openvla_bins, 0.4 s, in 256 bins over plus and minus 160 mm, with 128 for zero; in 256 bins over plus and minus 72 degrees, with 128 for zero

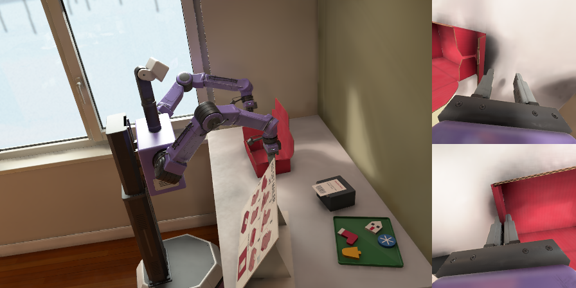R 261 94 1733, 14 87 48, -14 -47 87, 9. L 200 -115 2074, 19 98 2, -6 -1 100, 44. Base. Camera 1825, -13 -86 -49

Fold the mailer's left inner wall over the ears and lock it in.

128 128 128 128 128 128 17 132 146 116 118 129 128 147 128 128 128
